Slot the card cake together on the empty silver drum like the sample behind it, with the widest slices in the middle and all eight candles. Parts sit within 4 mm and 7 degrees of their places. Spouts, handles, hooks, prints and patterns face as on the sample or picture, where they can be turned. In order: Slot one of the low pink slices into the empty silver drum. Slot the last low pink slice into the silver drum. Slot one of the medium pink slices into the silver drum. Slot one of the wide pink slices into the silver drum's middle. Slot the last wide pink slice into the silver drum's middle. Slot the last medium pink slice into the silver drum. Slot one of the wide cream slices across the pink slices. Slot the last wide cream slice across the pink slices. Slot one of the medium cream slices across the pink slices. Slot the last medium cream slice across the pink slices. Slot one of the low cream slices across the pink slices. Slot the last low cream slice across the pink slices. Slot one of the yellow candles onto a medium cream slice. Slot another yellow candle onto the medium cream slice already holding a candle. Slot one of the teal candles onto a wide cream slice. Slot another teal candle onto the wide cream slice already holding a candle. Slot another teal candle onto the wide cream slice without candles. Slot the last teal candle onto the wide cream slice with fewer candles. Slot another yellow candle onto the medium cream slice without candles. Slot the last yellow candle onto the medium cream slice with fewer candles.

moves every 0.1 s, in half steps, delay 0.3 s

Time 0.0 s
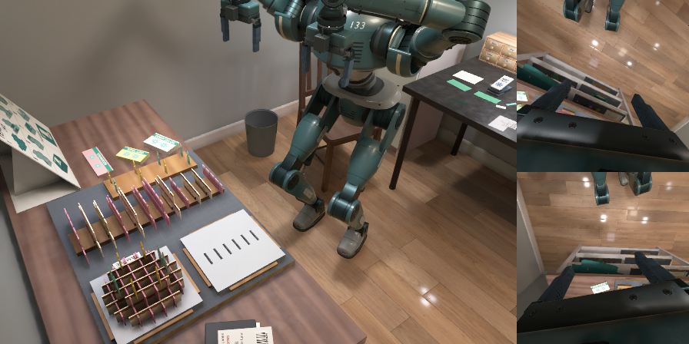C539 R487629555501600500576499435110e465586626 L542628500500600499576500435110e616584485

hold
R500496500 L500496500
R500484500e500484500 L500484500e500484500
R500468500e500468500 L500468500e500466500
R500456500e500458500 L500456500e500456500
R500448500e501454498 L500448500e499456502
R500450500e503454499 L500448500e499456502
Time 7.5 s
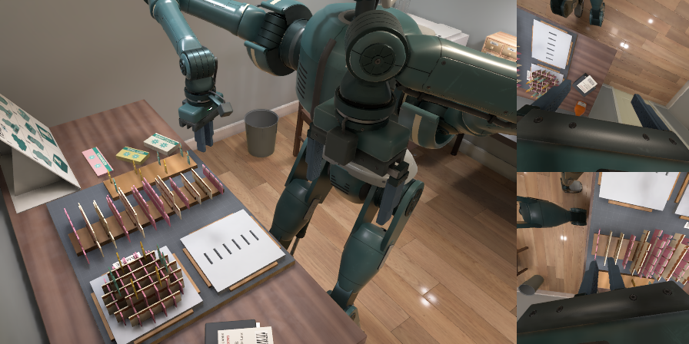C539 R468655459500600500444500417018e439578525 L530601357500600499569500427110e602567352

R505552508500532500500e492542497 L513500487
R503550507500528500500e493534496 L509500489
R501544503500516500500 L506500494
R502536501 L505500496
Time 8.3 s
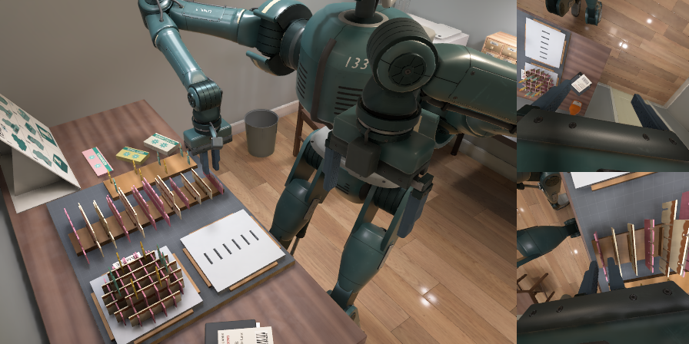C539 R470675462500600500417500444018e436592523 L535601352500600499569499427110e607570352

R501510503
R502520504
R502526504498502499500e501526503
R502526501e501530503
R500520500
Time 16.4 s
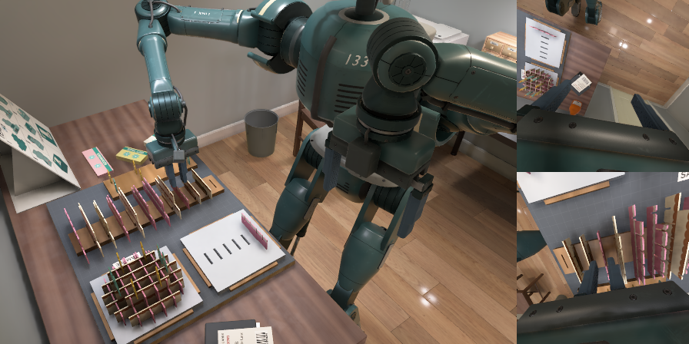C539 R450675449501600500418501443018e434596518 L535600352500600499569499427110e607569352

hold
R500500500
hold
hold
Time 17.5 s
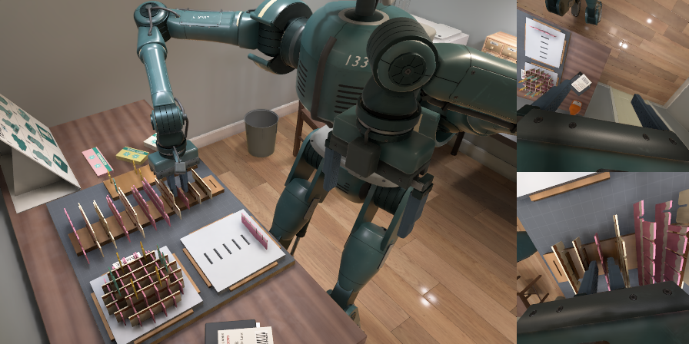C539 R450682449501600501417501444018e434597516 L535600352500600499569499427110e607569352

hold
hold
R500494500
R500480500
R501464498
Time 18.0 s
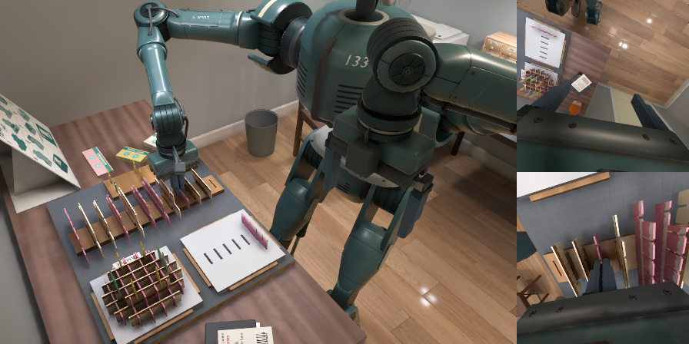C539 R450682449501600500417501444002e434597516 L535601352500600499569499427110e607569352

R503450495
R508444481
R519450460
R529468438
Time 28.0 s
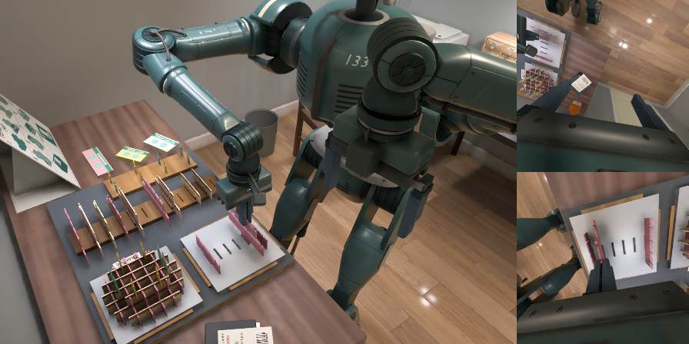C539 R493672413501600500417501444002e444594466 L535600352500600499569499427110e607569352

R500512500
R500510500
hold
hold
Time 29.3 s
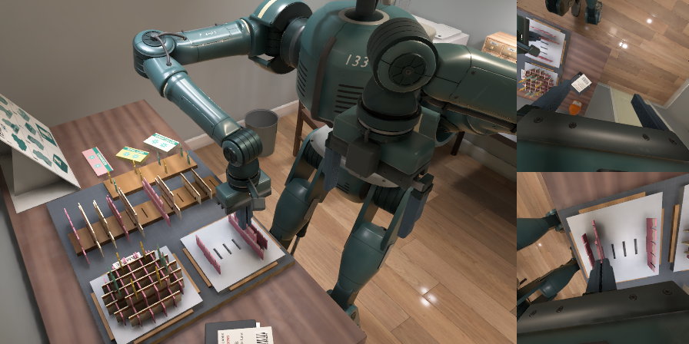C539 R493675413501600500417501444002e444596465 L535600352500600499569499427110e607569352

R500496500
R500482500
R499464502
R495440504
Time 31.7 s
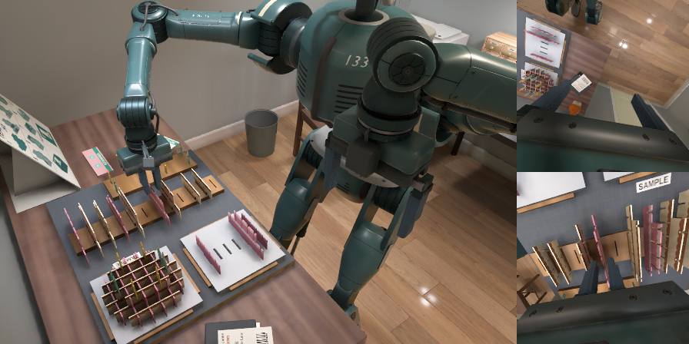C539 R436673439501600500417501444018e433596511 L535600352500600499569499427110e607569352

R500500500499500502482
hold
hold
hold
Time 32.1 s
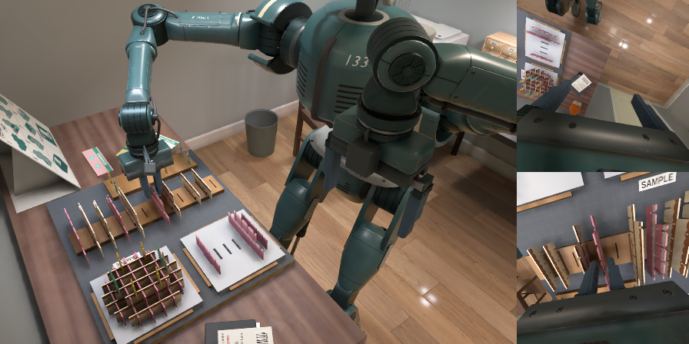C539 R436675439501600500417501444018e433597511 L535600352500600499569499427110e607569352

R500498500
R500490500
R500476500
R503456499
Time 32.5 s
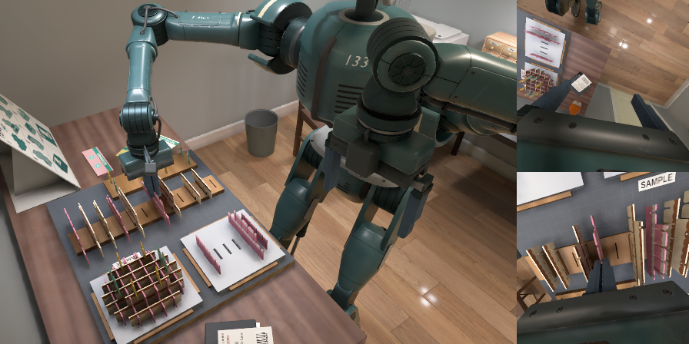C539 R436675439500600500417500444002e433597511 L535600352500600499569499427110e607569352

R506434499
R514424493
R530426484
R549444472
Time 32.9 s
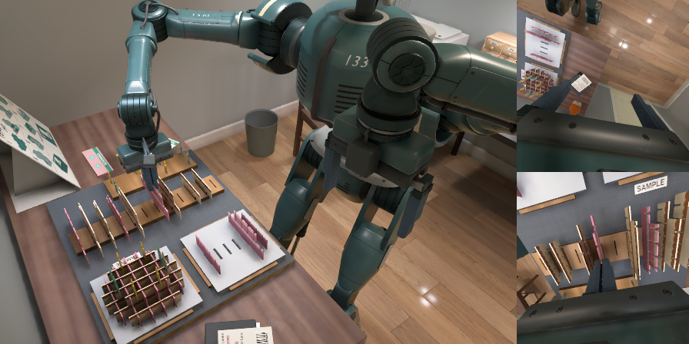C539 R437668439500600500417500444002e434595512 L535600352500600499569499427110e607569352

R567468460e500476452
R578494453e501482436
R585514450
R586526449
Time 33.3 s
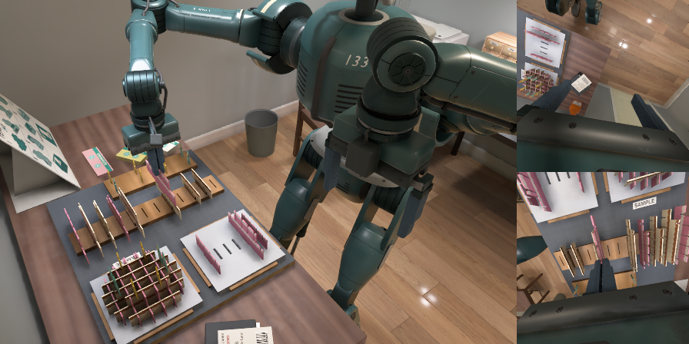C539 R445654435500600500417500444002e434589510 L535600352500600499569499427110e607569352

R586530449
R586530449
R586532449
R584536452e528512413
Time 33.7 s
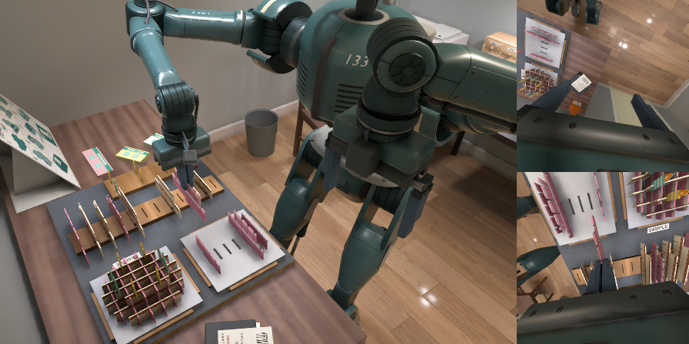C539 R463657424500600500417500444002e435588494 L535601352500600499569499427110e607569352

R577540455
R558538466
R532536480
R513524492
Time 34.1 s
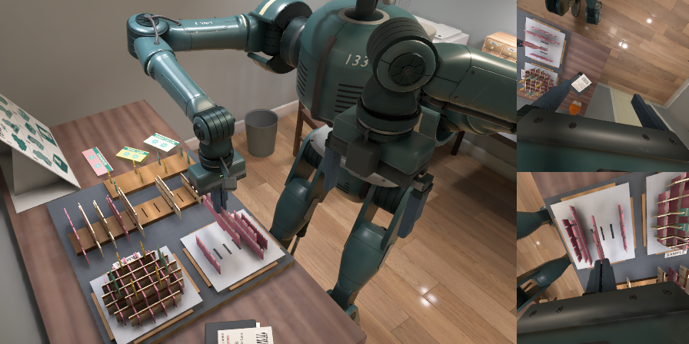C539 R481665413500600500417500444002e439590475 L535600352500600499569499427110e607569352

R504510498
hold
hold
hold
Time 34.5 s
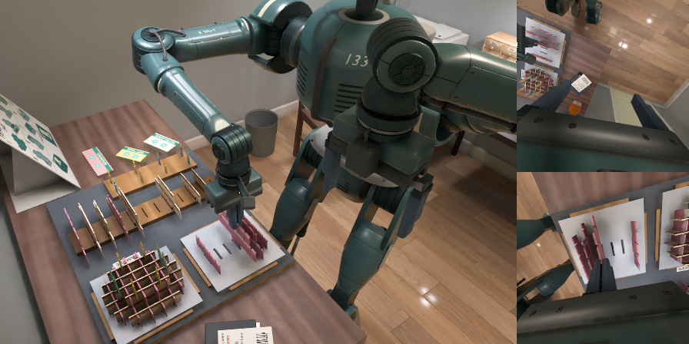C539 R488671409500600500417500444002e443595466 L535600352500600499569499427110e607569352

hold
R500502500501500498500
R499506502
R499512502501500498500
R500516500
R500514500
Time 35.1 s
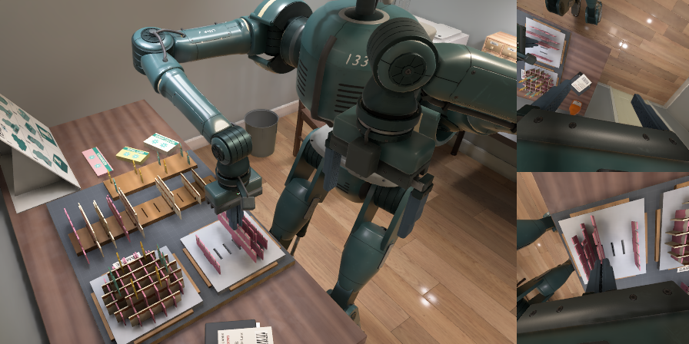C539 R488671409501600500417501444002e443595466 L535600352500600499569499427110e607569352

R500512500
R498510499
R498510499
R500506500
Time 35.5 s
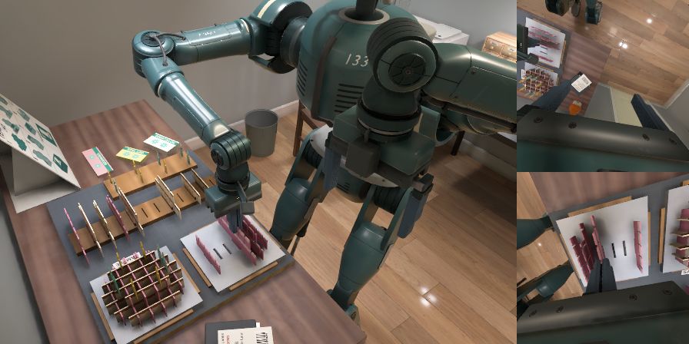C539 R488674410501600501417502444002e443597466 L535601352500600499569499427110e607569352

hold
hold
hold
R500500500
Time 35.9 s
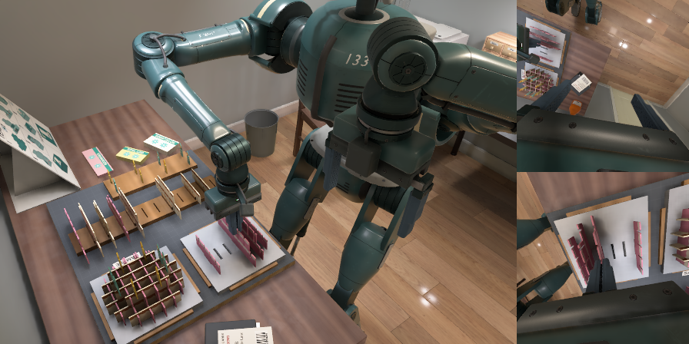C539 R488675409501600501417501444002e443597466 L535600352500600499569499427110e607569352

hold
hold
hold
R500500500500500500516
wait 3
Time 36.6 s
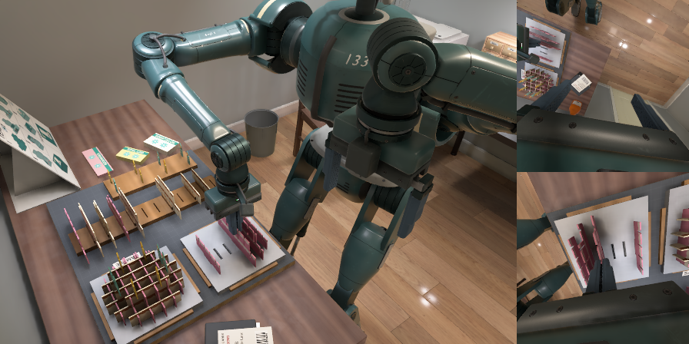C539 R488675409501600501417501444002e443597466 L535600352500600499569499427110e607569352

R500494500
R500480500
R500462500
R496442499
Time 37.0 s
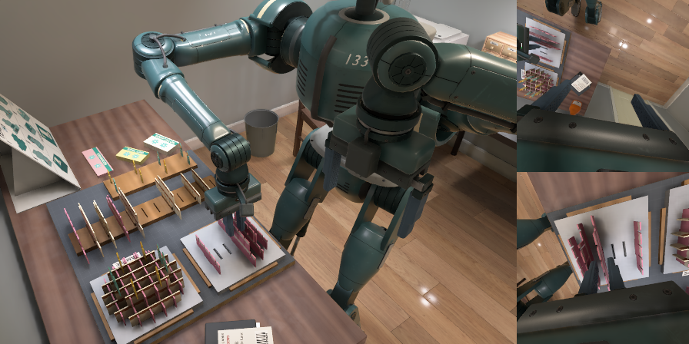C539 R488675409501600501417501444018e443597466 L535600352500600499569499427110e607569352

R487434501
R467444503
R444462502
R420484502
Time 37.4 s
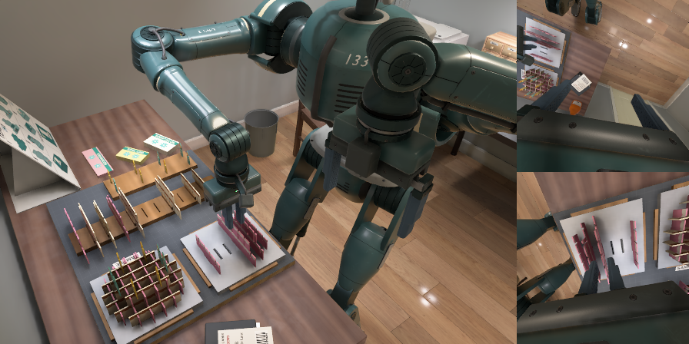C539 R487667409501600501417501444018e443593467 L535600352500600499569499427110e607569352

R404496504
R395502503
R394502502
R394502502
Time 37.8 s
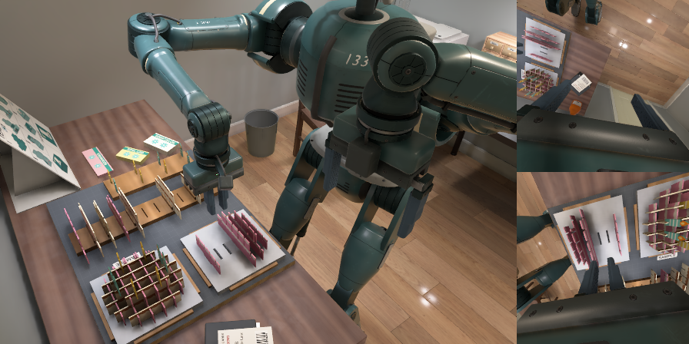C539 R476659410501600500417501444018e440589474 L535600352500600499569499427110e607569352

R395500503
R392500504
R394500502499500502500
R394500502e499504502
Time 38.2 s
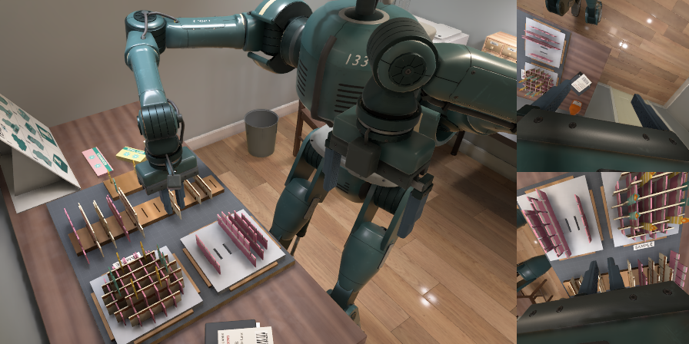C539 R453659410502600501417502444018e437591483 L535600352500600499569499427110e607569352

R394500502e502504494
R394502502e504508483
R396502502e508508474
R401502502e512510467
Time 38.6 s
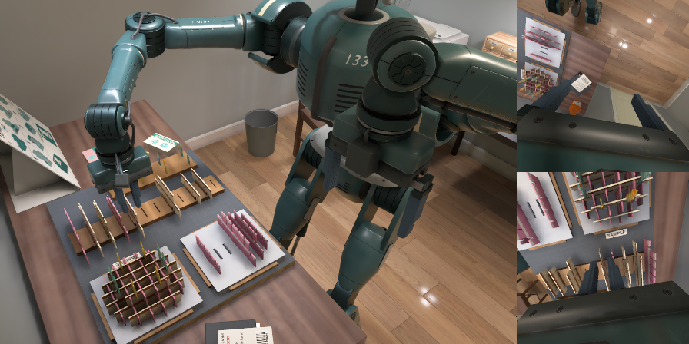C539 R430659411501600500417501444018e436593485 L535600352500600499569499427110e607569352

R413512501
R433532500
R458548499499500502500
R479556499
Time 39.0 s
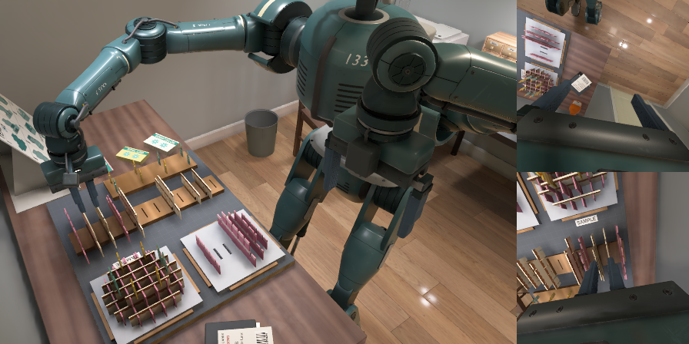C539 R407659412501600500417501444018e437595480 L535601352500600499569499427110e607569352

R494554498
R498544499
R500532500
hold
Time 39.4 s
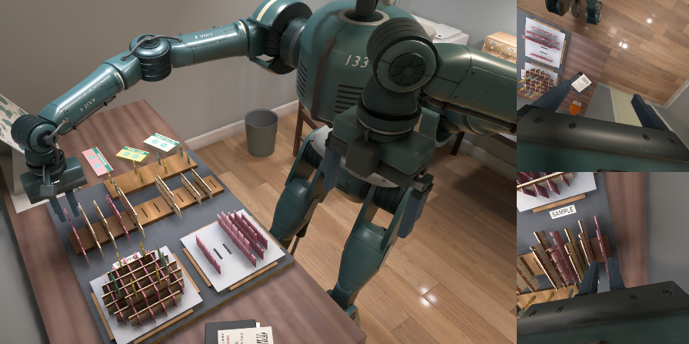C539 R397668412501600500417500444018e440602472 L535600352500600499569499427110e607569352

R501504498
hold
hold
R499500502500500500482
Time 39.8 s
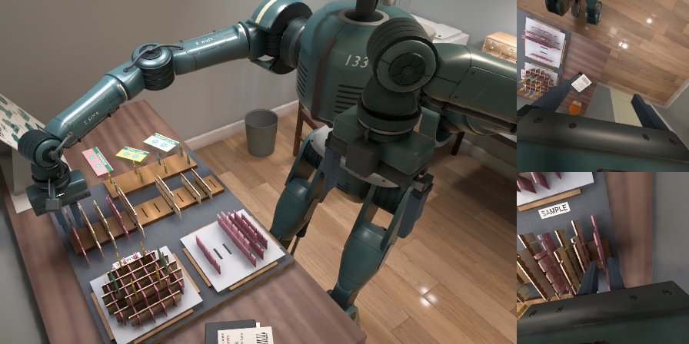C539 R396675412500600500417500444018e441606471 L535600352500600499569499427110e607569352

hold
hold
hold
R501494498
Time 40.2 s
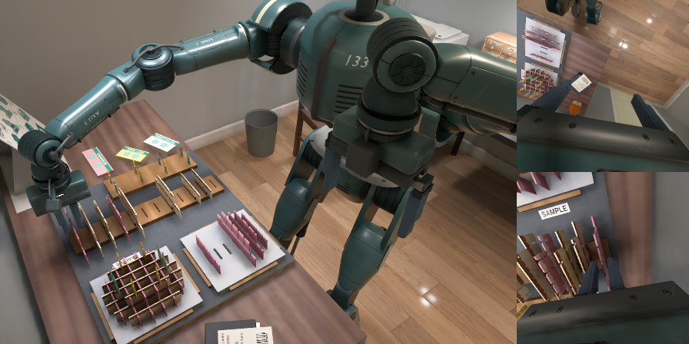C539 R396675412500600500417500444015e441606470 L535600352500600499569499427110e607569352

R500480500
R500458500
R500434500
R506414499
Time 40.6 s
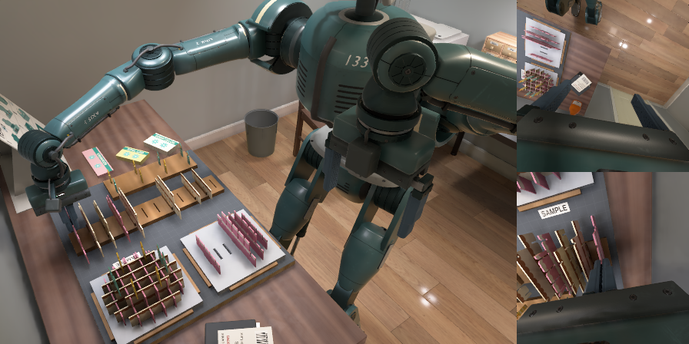C539 R396675412500600500417500444002e441605471 L535601352500600499569499427110e607569352

R514402500
R527400499
R543412497
R557436497
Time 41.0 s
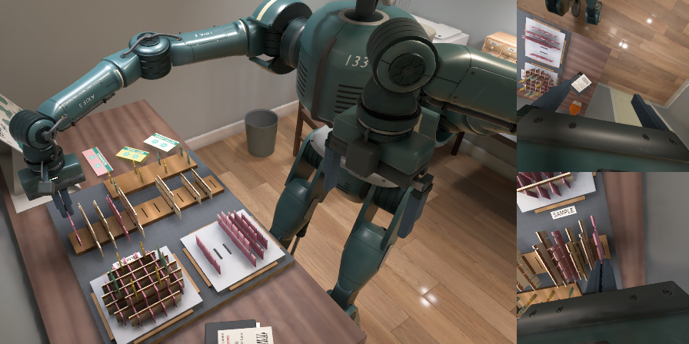C539 R397662412500600500417500444002e440598473 L535601352500600499569499427110e607569352

R573466495
R587494495
R597516494
R600532494
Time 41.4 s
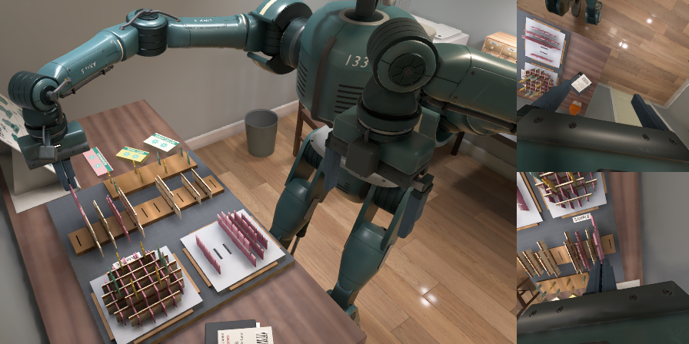C539 R405643411500600500417499444002e438588479 L535601352500600499569499427110e607569352

R604538491
R603540493
R604538494e502502489
R603538493
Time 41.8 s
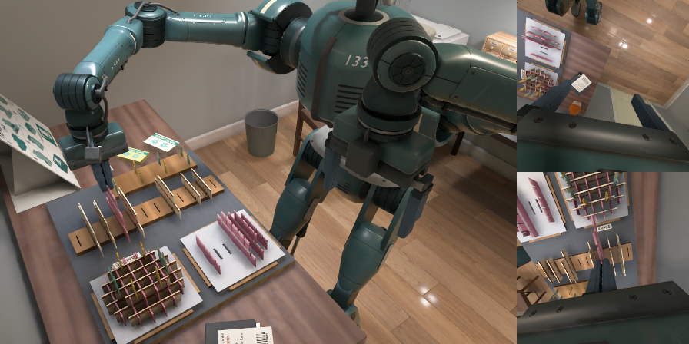C539 R426645410500600500417500444002e437587484 L535600352500600499569499427110e607569352

R604536491
R603538493
R601538492
R601540492
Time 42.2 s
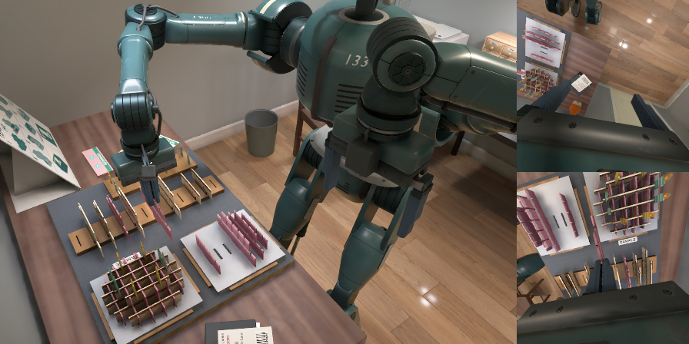C539 R448653408500600500417500444002e437588482 L535600352500600499569499427110e607569352

R595544493
R580546495
R550542497
R523532498
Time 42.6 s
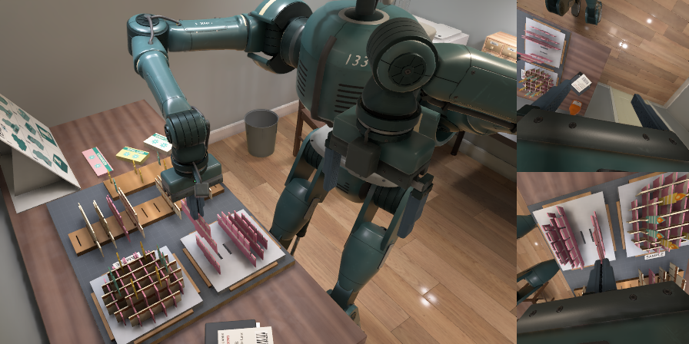C539 R471662407500600500417500444002e440591474 L535601352500600499569499427110e607569352

R506516499
R501504498
hold
hold
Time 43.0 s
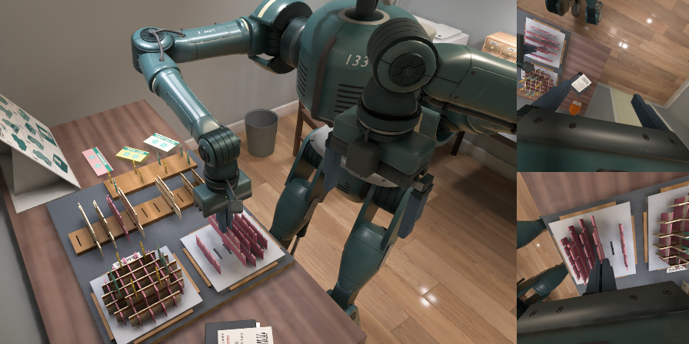C539 R483671406501600500417501444002e443595467 L535601352500600499569499427110e607569352

R500502500
R499506502
R499512502
R500514500
R500514500
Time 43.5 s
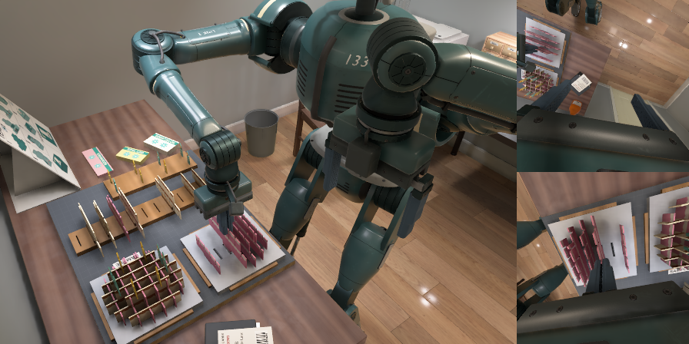C539 R483671406501600500417501444002e443596467 L535600352500600499569499427110e607569352

R500512500
R500512500
R500510500
R500506500
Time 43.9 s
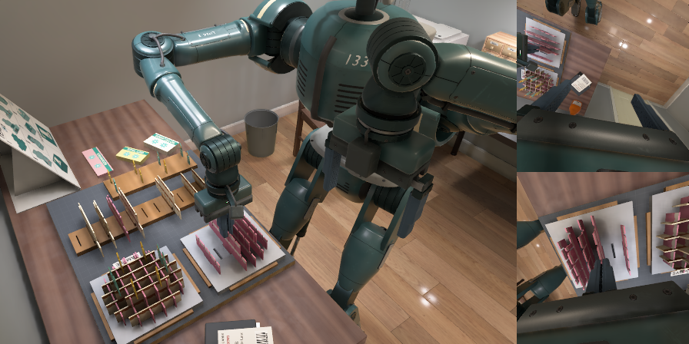C539 R483674406501600500417501444002e443597466 L535600352500600499569499427110e607569352

hold
R500506500501500498500
hold
hold
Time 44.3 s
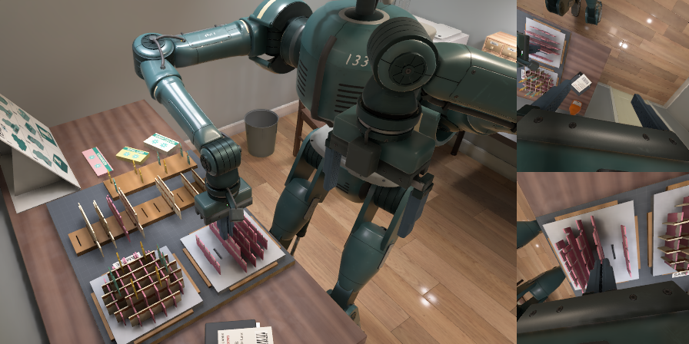C539 R483675406501600500417500444002e443598466 L535600352500600499569499427110e607569352

R500500500
hold
hold
hold
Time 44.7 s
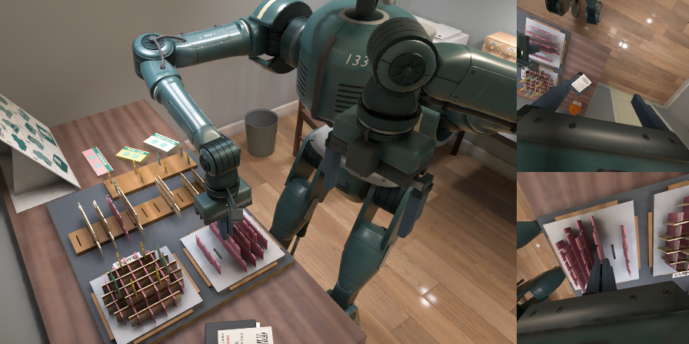C539 R483675406501600500417501444002e443598466 L535600352500600499569499427110e607569352

R500500500500500500516
hold
hold
hold
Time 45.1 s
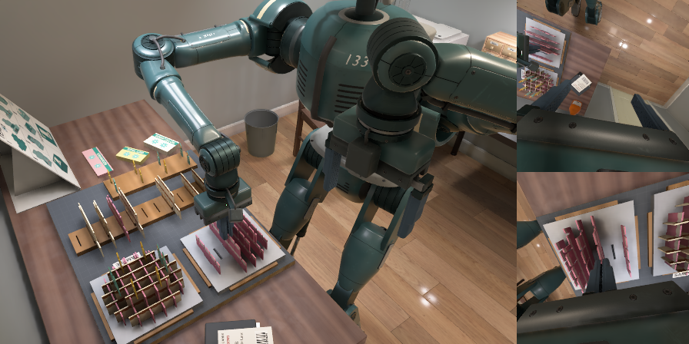C539 R483675406501600500417501444002e443598466 L535600352500600499569499427110e607569352

hold
R500488500
R500472500
R499450502
